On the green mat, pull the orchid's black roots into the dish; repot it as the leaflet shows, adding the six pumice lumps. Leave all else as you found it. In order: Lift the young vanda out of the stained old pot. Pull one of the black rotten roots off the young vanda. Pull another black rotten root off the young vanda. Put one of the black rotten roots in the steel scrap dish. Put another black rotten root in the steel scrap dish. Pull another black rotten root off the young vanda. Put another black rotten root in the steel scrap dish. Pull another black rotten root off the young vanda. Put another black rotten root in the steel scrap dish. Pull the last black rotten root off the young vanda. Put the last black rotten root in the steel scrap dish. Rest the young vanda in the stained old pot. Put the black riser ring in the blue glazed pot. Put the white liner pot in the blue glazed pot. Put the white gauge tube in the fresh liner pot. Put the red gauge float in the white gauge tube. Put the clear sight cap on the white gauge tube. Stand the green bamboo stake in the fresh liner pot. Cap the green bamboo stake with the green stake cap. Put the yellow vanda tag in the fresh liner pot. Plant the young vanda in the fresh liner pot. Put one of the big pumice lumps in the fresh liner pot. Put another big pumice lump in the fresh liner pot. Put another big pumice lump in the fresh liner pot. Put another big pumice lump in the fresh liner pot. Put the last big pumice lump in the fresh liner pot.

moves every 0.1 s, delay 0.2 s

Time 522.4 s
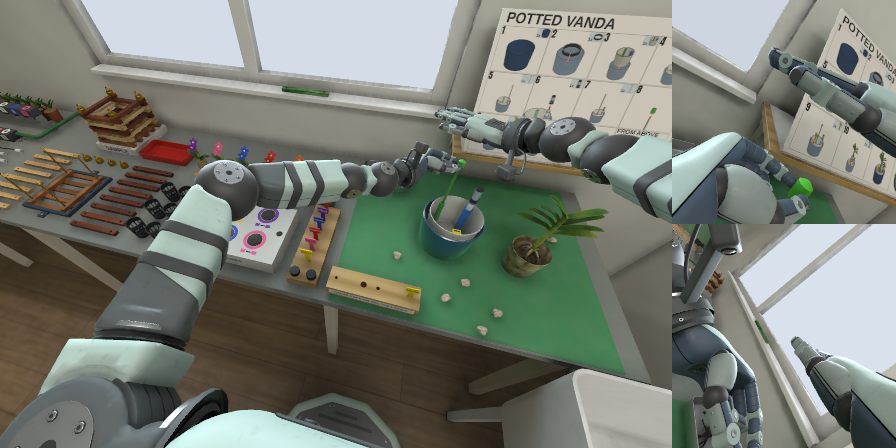C551 R568591377473588539451453573025t547587563i523622580m504627588r485621582e597542273 L570600374599514491493487401004t513473603i514449604m505463556r492466550e460571323 E515551

Lt500504500
Lt500503500i500497500m500500502r500500501
L499499499t499503501i499496501m500500504r500501503
L502499499t500503501i499496501m500500505r500501504
L506499498m500500502r500500504
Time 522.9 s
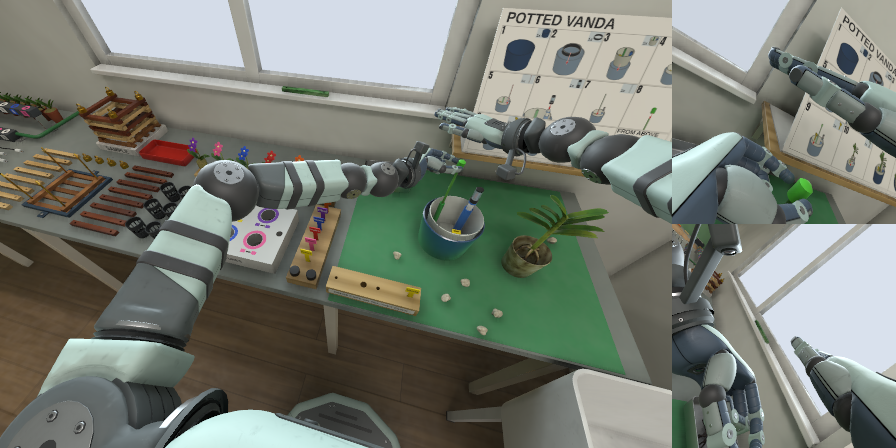C551 R568591377473588539451453573025t547587563i523622580m504627588r485621582e597542273 L570600374599514491493487401011t513478604i513444604m505464558r492466551e460571323 E515551

Li500498501m500500502
Lt500501500m500500502
Lr500500501
hold
L499499499t500498500i500502500
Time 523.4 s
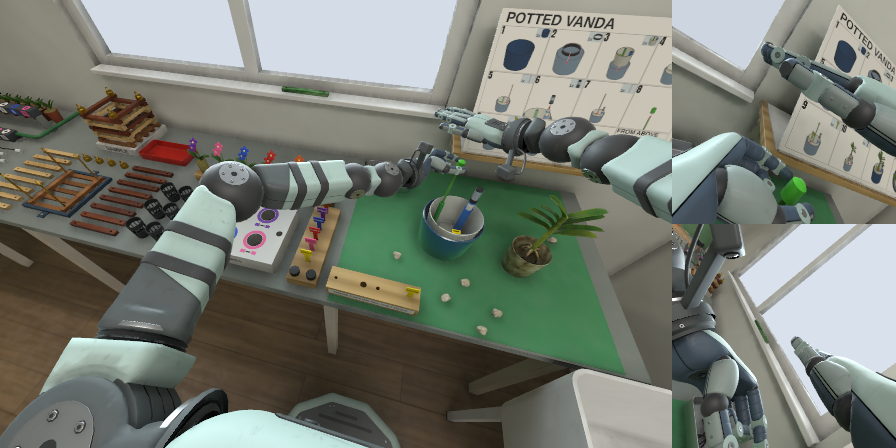C551 R568591377473588539451453573025t547587563i523622580m504627588r485621582e597542273 L572600374599514491493487401016t513481604i513440606m505464562r492466555e462571322 E515551

Lt500495500i500506500
hold
Lt500496500i500506500
Lt500497500i500506500
Lt499497500i500506500
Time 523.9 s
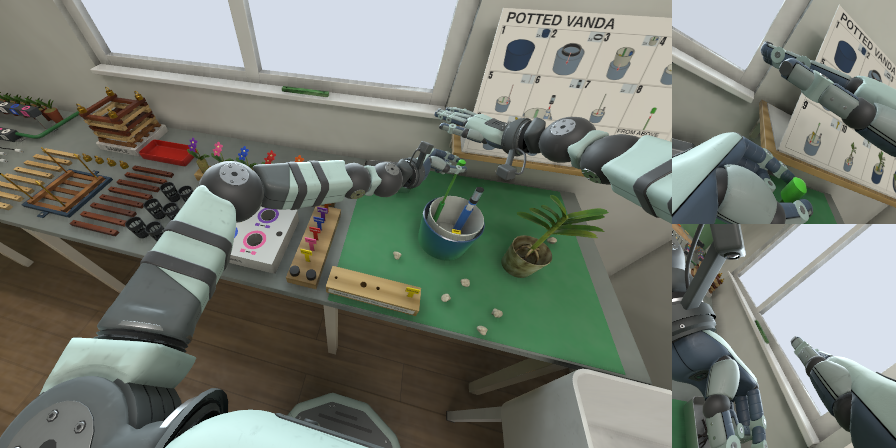C551 R568591377473588539451453573025t547587563i523622580m504627588r485621582e597542273 L572600374599514491493487401009t513476604i513446606m505464562r492466555e462571322 E515551

Lt500497500i501506500
Lt500496500i501507500
Lt500498500
Lt500496499i500505498
Lt501491497i501509496m500500498r500500498
